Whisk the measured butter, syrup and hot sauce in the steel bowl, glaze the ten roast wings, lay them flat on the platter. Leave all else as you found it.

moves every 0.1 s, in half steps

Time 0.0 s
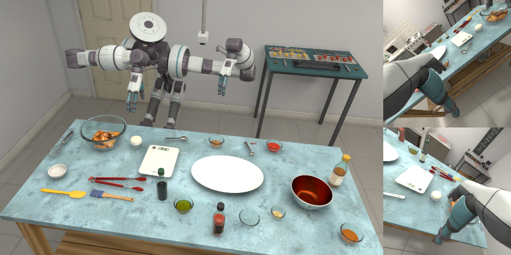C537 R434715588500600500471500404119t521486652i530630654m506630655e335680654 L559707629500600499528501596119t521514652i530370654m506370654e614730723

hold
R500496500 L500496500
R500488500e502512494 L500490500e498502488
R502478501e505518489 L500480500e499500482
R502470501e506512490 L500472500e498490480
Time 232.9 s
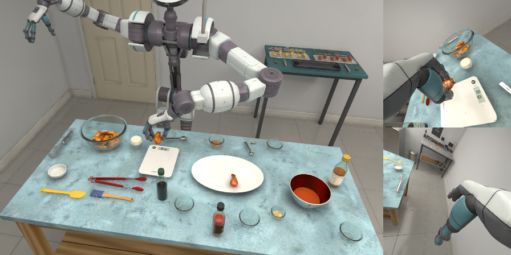C537 R289650664500600500446500416119t521486652i530630654m506630655e351656768 L472722522493600493600507501031t521469653i530422654m506413654e605663560

L627500456498468498500e589478574
L627504456500468498500e581480575
L627500454500468498500e573480575
L627500454498468498500e567478575
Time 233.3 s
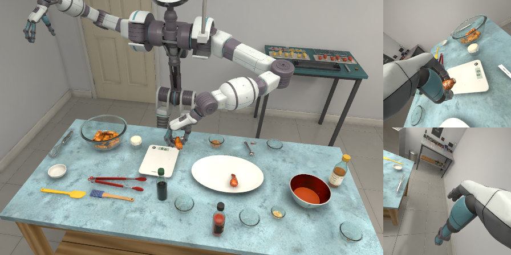C537 R290650664500600500446500416119t521486652i530630654m506630655e351656768 L498722513495599491597507523031t521469653i530422654m506413654e622658576

L627504456497468496500
L627502456499466496500
L627500454500466498500
L627502454500468498500
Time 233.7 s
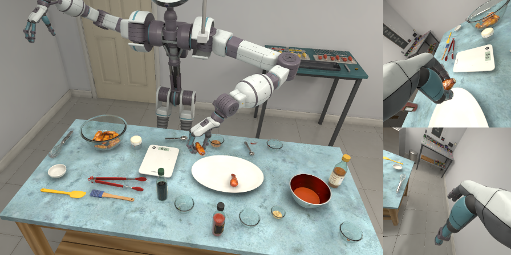C537 R290650664500600500446500416119t521486652i530630654m506630655e351656768 L524723504498599490589506545031t521469653i530422654m506413654e633655590

L627502454498468498500
L627502454497468496500
L627502456499468496500
L627500456500468498500
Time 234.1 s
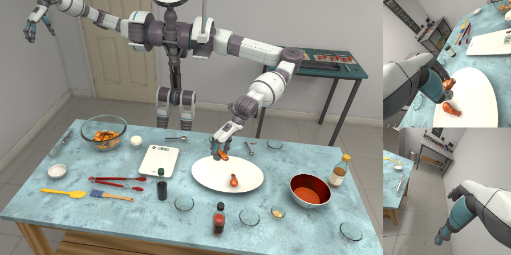C537 R290650664500600500446500416119t521486652i530630654m506630655e351656768 L550723495502599490577505564031t521469653i530422654m506413654e639652602

L627502454500468498500
L627504454497466496500
L627504454497466496500
L627506454499468496500
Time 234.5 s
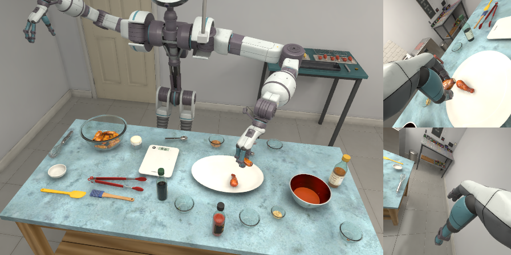C537 R290650664500600500446500416119t521486652i530630654m506630655e351656768 L576724486505599490560505580031t521469653i530422654m506413654e643650609

L627508454500468498500
L627510454499468496500
L627512454499468496500
L627512454499468496500e497496492
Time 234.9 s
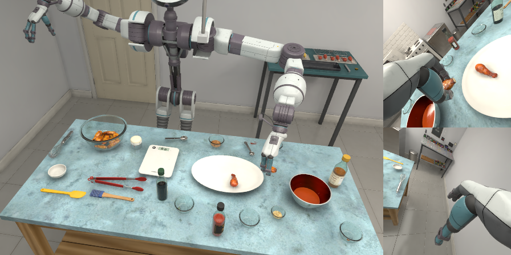C537 R290650664500600500446500416119t521486652i530630654m506630655e351656768 L602726477508599492541504591031t521469653i530422654m506413654e643650610

L627514452497466496500
L627514452497466496500
L625522454499468496500
L623520453499468496500
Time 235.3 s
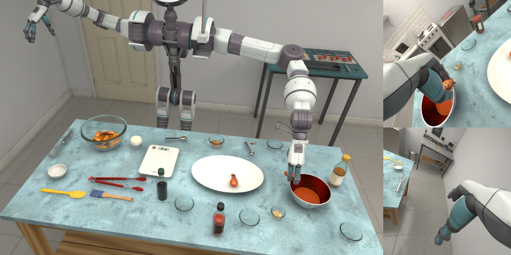C537 R289650664500600500446500416119t521486652i530630654m506630655e351656768 L627729468511599494519504598031t521469653i530422654m506413654e642650607

L609530458499470494500
L586550468497472494500
L552570481497476492500e486516472
L521582491495482491500e488516475
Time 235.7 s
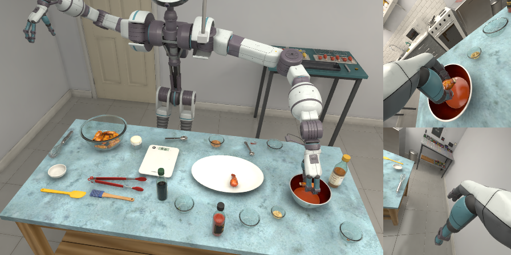C537 R290650664500600500446500416119t521486652i530630654m506630655e351656768 L643740463514599496501504600031t521469653i530422654m506413654e639654601

L501580496497488490500
L496566499497492492500
L496556501497496496500
L498546502
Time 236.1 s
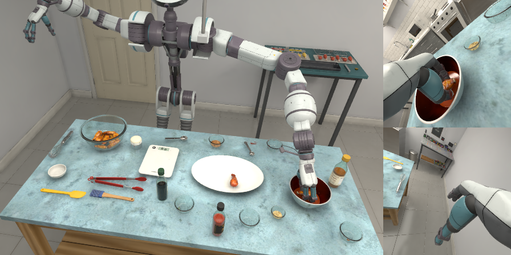C537 R289650664500600500446500416119t521486652i530630654m506630655e351656768 L643753463518598495496506600031t521469653i530422654m506413654e637658597

L498528500
Lt501491499m500501500
hold
hold
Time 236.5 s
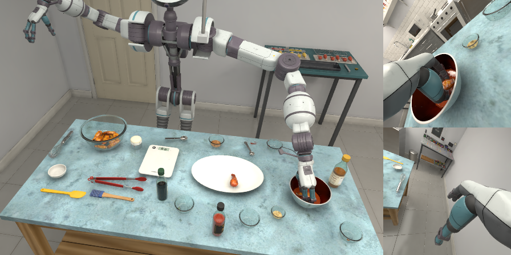C537 R289651664500600500446500416119t521486652i530630654m506630655e351656768 L643754463519598495496506600030t520468653i530422654m506414654e636659597

Lt502490498i500508498m500501500
hold
hold
hold
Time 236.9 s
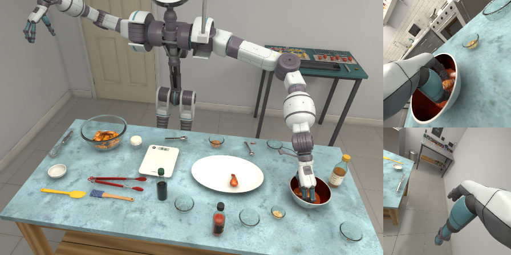C537 R289651664500600500446500416119t521486652i530630654m506630655e351656768 L643754463519598495496506600029t519468653i530422655m506415654e636659597

Lm500501500
Lt503493499i500505499m501500500
Lt502499500i500497500m500497501
Lt502505500i500490500m500495501
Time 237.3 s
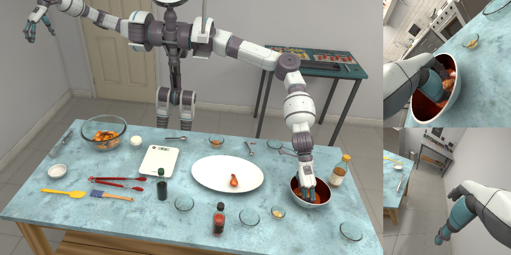C537 R289651664500600500446500416119t521486652i530630654m506630655e351656768 L643754463519598495496506600031t520468653i530419655m506413654e636659597

Lt502506500i499489499
Lt502507500i499491500
L500504500t502507501i500497500
Lt503507501
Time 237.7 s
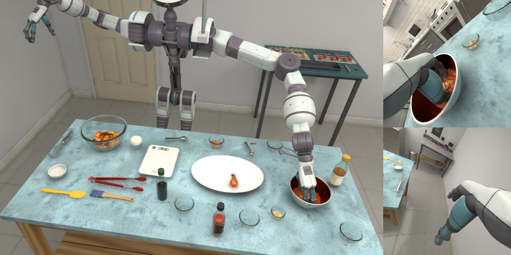C537 R289650664500600500446500416119t521486652i530630654m506630655e351656768 L643754462519598495496506600042t520472653i530410655m506410655e636659597

hold
L502506502503506504500
L502508502503514508500
L505508503506520513500t502504501
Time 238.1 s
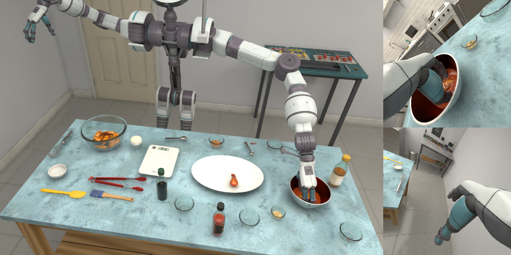C537 R289651664500600500446500416119t521486652i530630654m506630655e351656768 L643755463515599496502504600043t522474653i530410655m506410655e636659596

L506508503506526515500
L508508503506528517500
L506510501506528515500t500504501
L504510501506524513500t498503501
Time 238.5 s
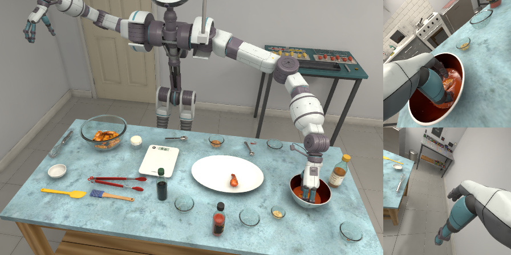C537 R289651664500600500446500416119t521486652i530630654m506630655e351656768 L644755463504600498520501598045t524475654i530410654m506410655e634662594

L502510502506520511500t498503500
Lt497503500
hold
L500508502500502500500t498501500i500501500
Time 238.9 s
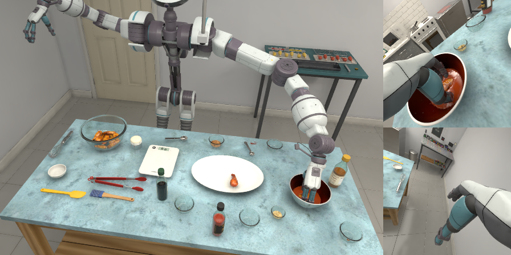C537 R289651664500600500446500416119t521486652i530630654m506630655e351656768 L644755463500600500526500597045t522476654i530410654m506410655e632664592

Lt498501500
hold
Lt498500500
hold
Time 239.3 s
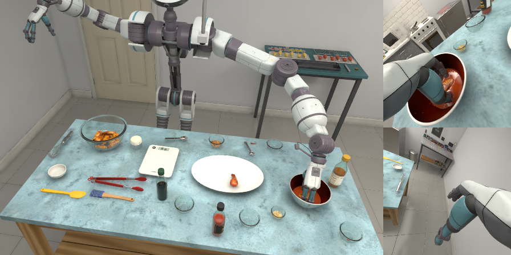C537 R289651664500600500446500416119t521486652i530630654m506630655e351656768 L644755463500600500526500597045t522475654i530410654m506410655e632664592

Li500501501
Lt499498500m500502500
L500504502t500494500i500505500m500505500
L500502502i500507500m500505500
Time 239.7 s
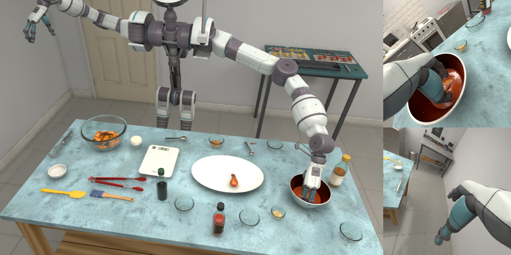C537 R289651664500600500446500416119t521486652i530630654m506630655e351656768 L644755463500600499526501596039t521472654i530412655m506414655e632664592

L500502500t501494500m500505500
Lt500495500i500507500m500505500
L498504500t500500499i500503500m500505500
Lt500498499i500504499m500501499
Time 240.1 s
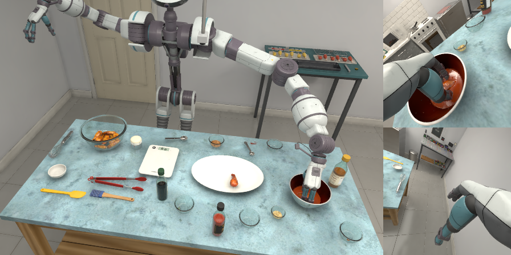C537 R289650664500600500446500416119t521486652i530630654m506630655e351656768 L644755463500600499526500596033t521470653i530417655m506418655e633664592

Lt500493499i500506499m500502499
L500504498t501488498i500508498m500503499
L497502490t501488498i500508498
L496500486
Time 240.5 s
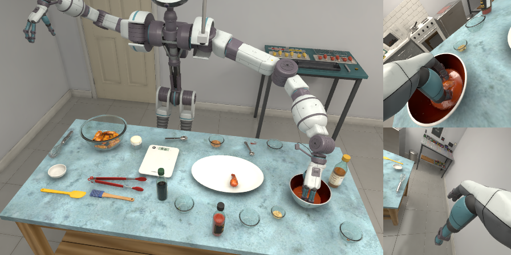C537 R290650664500600500446500416119t521486652i530630654m506630655e351656768 L644755462500600500526500596030t521469653i530419655m506419655e632664591

L501500510m500503499
L509500533t501489498
L503500510e504492501
L492500469
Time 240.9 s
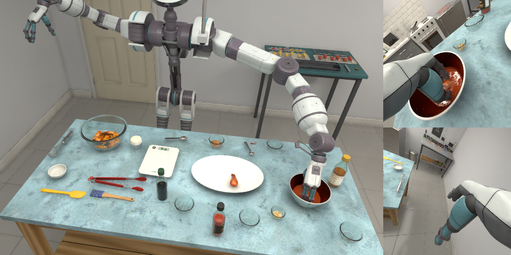C537 R290650664500600500446500416119t521486652i530630654m506630655e351656768 L644754464500600500526500596029t521468653i530419655m506419655e634663594

L492500483
L506504525
L506500517
L497498478
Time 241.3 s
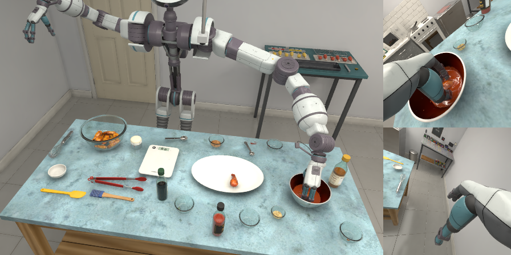C537 R289650664500600500446500416119t521486652i530630654m506630655e351656768 L644754464500600500526500596029t521468653i530419655m506419655e634663594

L492496475
L500492500
L504478514
L501462510
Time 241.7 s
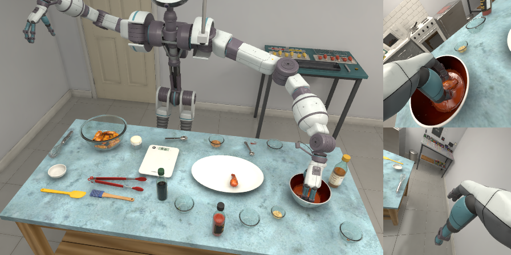C537 R289650663500600500446500416119t521486652i530630654m506630655e351656768 L644752463500600500526500596029t521468653i530419655m506419655e633663592

L501454504
L502452502
L500444498
L497438496
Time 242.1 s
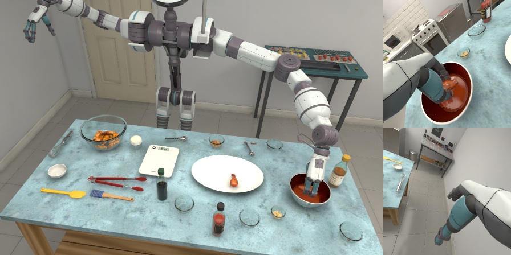C537 R290650664500600500446500416119t521486652i530630654m506630655e351656768 L644741463500600500526500596029t521468653i530419655m506419655e635659595

L500442498
L500452502e506478503
L500472502
hold
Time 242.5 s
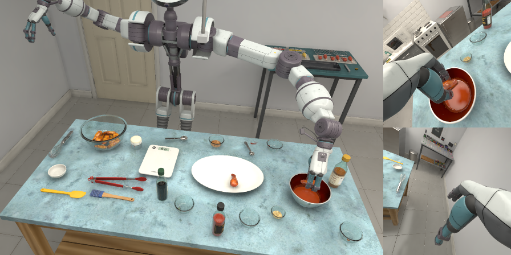C537 R289650664500600500446500416119t521486652i530630654m506630655e351656768 L644732463500600500526500596029t521468653i530419655m506419655e636655597

hold
hold
hold
hold
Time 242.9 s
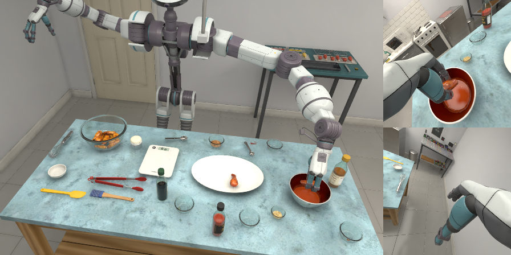C537 R290650664500600500446500416119t521486652i530630654m506630655e351656768 L644733463500600500526500596029t521468653i530419655m506419655e636655596

hold
L502498500
hold
L502500500
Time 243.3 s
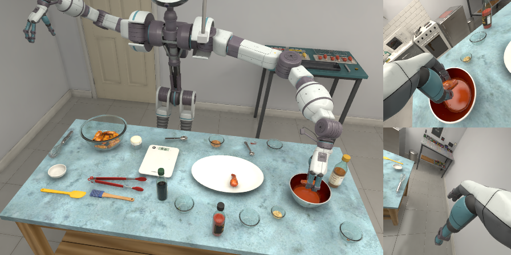C537 R289650664500600500446500416119t521486652i530630654m506630655e351656768 L644733463500600500527500596029t521468653i530419655m506419655e636655596

hold
hold
hold
L474494516500514502500
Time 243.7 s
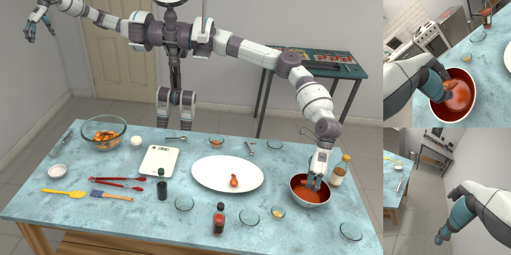C537 R290650664500600500446500416119t521486652i530630654m506630655e351656768 L644733463500600500527500596029t521468653i530419655m506419655e636655596

L444488530502528502500
L419480544502540502500
L408478551502546502500
L401476554503550504500
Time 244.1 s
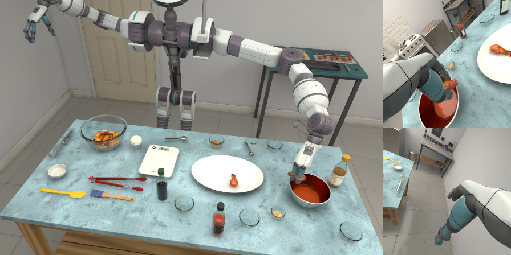C537 R290650664500600500446500416119t521486652i530630654m506630655e351656768 L628729472500600501553499585029t521468653i530419655m506419655e639653601

L399478555503552504500
L399480555503552504500
L401486554503552504500
L401494554505552503500
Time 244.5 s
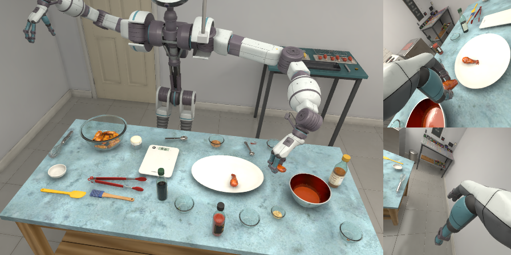C537 R290650664500600500446500416119t521486652i530630654m506630655e351656768 L608726483499600502579499561029t521468653i530419655m506419655e641652605

L399504555505552503500e494500487
L399520555505552503500
L402530552504550501500
L404542552504550501500
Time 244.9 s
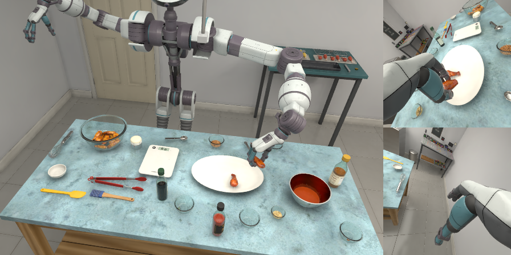C537 R289650664500600500446500416119t521486652i530630654m506630655e351656768 L588730494500600504595498530029t521468653i530419655m506419655e639653602

L404544550504552501500
L404542552504552501500
L408544549504548501500e479518465
L427552541502538502500
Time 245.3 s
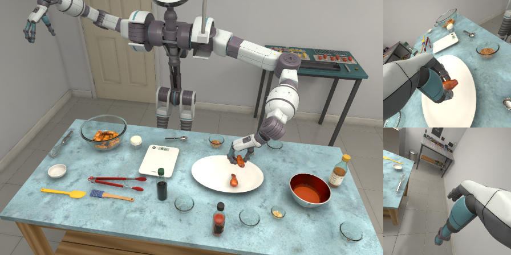C537 R290650664500600500446500416119t521486652i530630654m506630655e351656768 L569739504502600505600499497029t521468653i530419655m506419655e636657596

L451560525502526502500
L478564513
L493562505502504500500
L500548502
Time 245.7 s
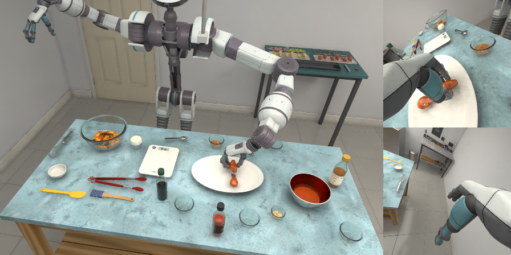C537 R290650664500600500446500416119t521486652i530630654m506630655e351656768 L565751506502600506599499488029t521468653i530419655m506419655e633662592

L500536500
L500518500
L500508500
hold
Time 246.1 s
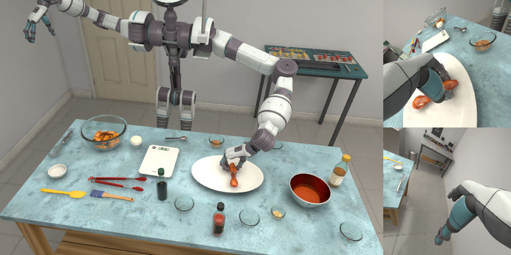C537 R289650664500600500446500416119t521486652i530630654m506630655e351656768 L565755506502600506599499488029t521469653i530419655m506419654e632664591

hold
hold
hold
hold
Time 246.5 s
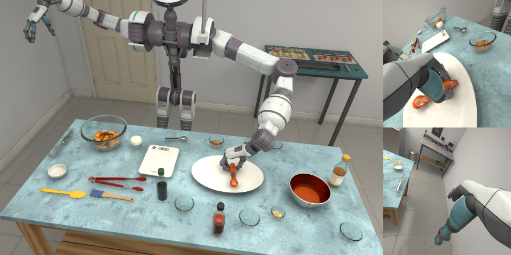C537 R289650664500600500446500416119t521486652i530630654m506630655e351656768 L565755506502600506599499488029t521469653i530419655m506419654e632664591

hold
hold
hold
hold
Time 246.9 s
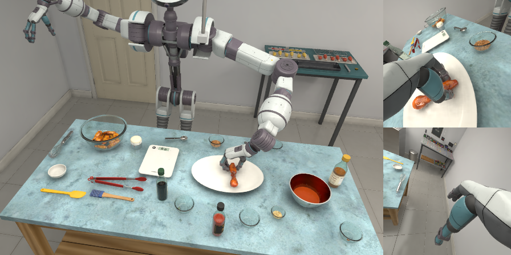C537 R289650664500600500446500416119t521486652i530630654m506630655e351656768 L565755506502600506599499488029t521469653i530419655m506419654e632664591

Lt500494499i500504499m500501500
Lt501500500i500501500m500501500
Lt500501500i500499500m500499500
hold
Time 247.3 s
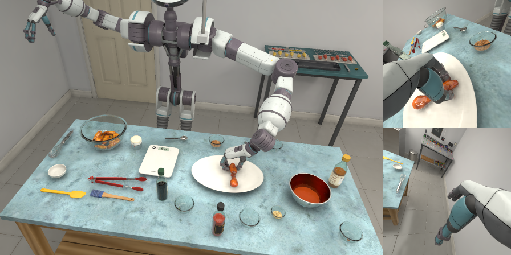C537 R289650664500600500446500416119t521486652i530630654m506630655e351656768 L565755506502600506599499488032t521471654i530418655m506419654e632664591

Lt500500499i500499500m500498500
Lt500501500i500499500m500498500
Lt500504500i500496500m500495501
Li500496500m500494501
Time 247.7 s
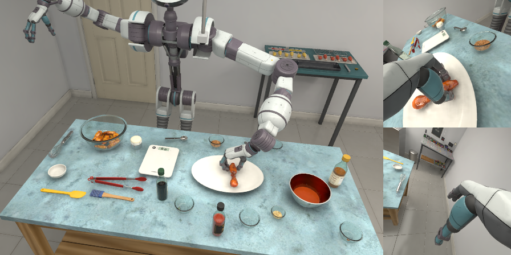C537 R290650664500600500446500416119t521486652i530630654m506630655e351656768 L565755506502600506599499488037t521473653i530415655m506416654e632664591

Lt500502500m500494501
Lt500499500i500499500
Lt500499500m500496501
hold
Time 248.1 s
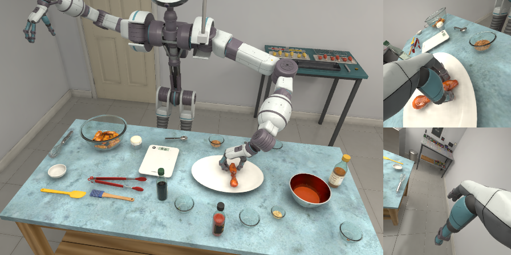C537 R289650664500600500446500416119t521486652i530630654m506630655e351656768 L565755506502600506599499488040t521473653i530413655m506413654e632664591

L500486500
L498458500
L486434500500504500500i500499500m500500499
L467428507500508502500t500499500m500502500
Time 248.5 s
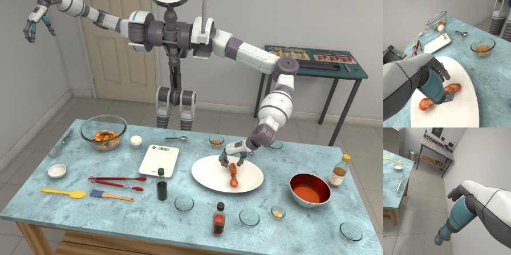C537 R290650664500600500446500416119t521486652i530630654m506630655e351656768 L563746506502600506599499487041t521473653i530413655m506411654e633662592

L433438515500514502500m500502500e492486483
L402456524500518502500e482494470
L377468529502524502500t500499500e472504457
L370476534502526502500e463514451
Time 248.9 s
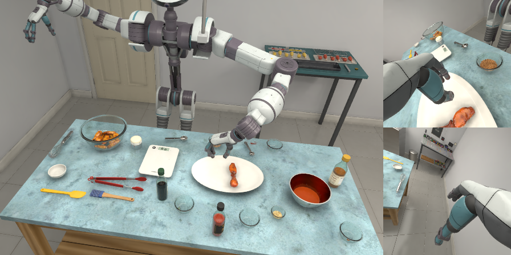C537 R290650664500600500446500416119t521486652i530630654m506630655e351656768 L543737511502600506596500473039t521472653i530412655m506413655e630660587

L368476535500526502500e458514445
L370472534500526502500e451514442
L370476536502526502500e445516437
L370474534501526504500e436516434
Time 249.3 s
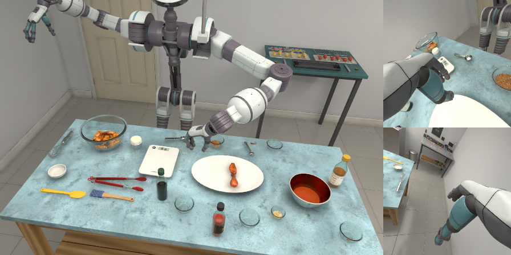C537 R290650664500600500446500416119t521486652i530630654m506630655e351656768 L517732518502600506590500456039t521472653i530412655m506413655e620663575

L368476535501526504500e430514433
L368480535503526504500e422516430
L368482535502526502500e413516429
L368484535500526502500e405516430
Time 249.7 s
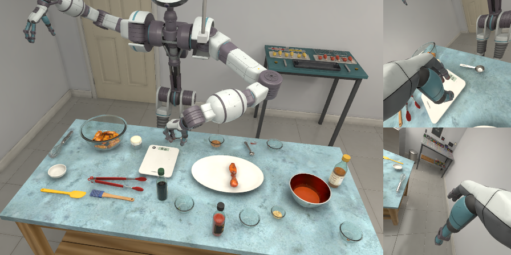C537 R290650664500600500446500416119t521486652i530630654m506630655e351656768 L490728525502600506580502440039t521472653i530412655m506413655e605666561

L368484535500526502500e398514434
L368488537503526504500e390514437
L368492535503526504500e385514441
L368494535500526502500e377512446
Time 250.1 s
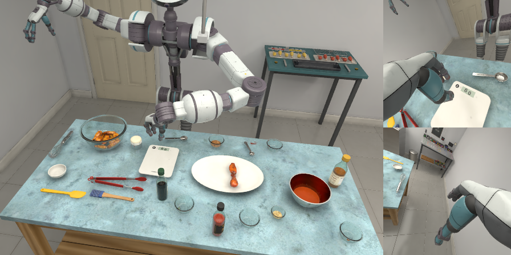C537 R290650664500600500446500416119t521486652i530630654m506630655e351656768 L463725532502600507568504427039t521472653i530412655m506413655e583669548

L368496535500526502500e370512452
L366494535500526502500e365510458
L366496537502526502500e362510465
L366494537500526502500e357506474
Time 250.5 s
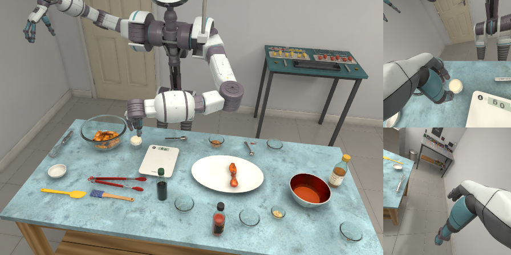C537 R290650664500600500446500416119t521486652i530630654m506630655e351656768 L436724540503600508553505415039t521472653i530412655m506413655e555671539

L368496535500526502500e354504482
L367496533501526504500e352500493
L368498535501526504500e349500501
L366496535500526502500e346496509
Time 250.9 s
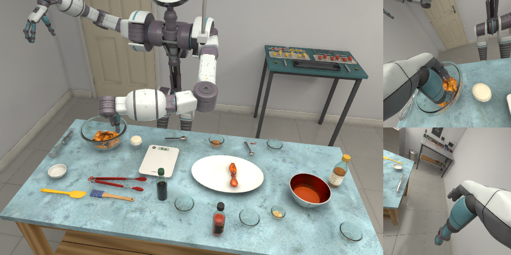C537 R290650664500600500446500416119t521486652i530630654m506630655e351656768 L409724546503600508536507407039t521472653i530412655m506413655e525671537

L368496537500526502500e343494520
L371496534500524502500e347492530
L389496530498522502500e366488535
L413498524498516502500e394490533
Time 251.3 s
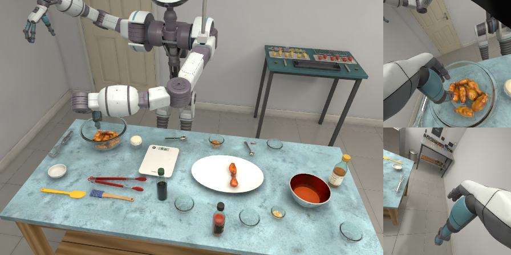C537 R289651664500600500446500416119t521486652i530630654m506630655e351656768 L385723553504600509520508402039t521472653i530412655m506413655e494670543

L445498514498510502500e433492524
L476498503
L498500498
hold
